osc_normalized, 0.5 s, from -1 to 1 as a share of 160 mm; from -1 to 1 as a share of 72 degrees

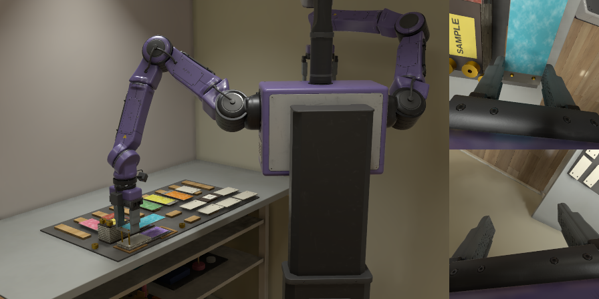R 483 -75 461, 0 0 -100, 0 100 0, 94. L 67 564 75, 0 0 -100, -63 -78 0, 55. Base. Camera -1448 280 678, 97 -1 -24, -1 -100 -1

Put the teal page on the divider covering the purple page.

[0.000, 0.000, 0.000, 0.000, 0.000, 0.000, -1.00, 0.001, -0.001, -0.073, 0.000, 0.000, 0.000, 0.00, 0.000, 0.000, 0.000]
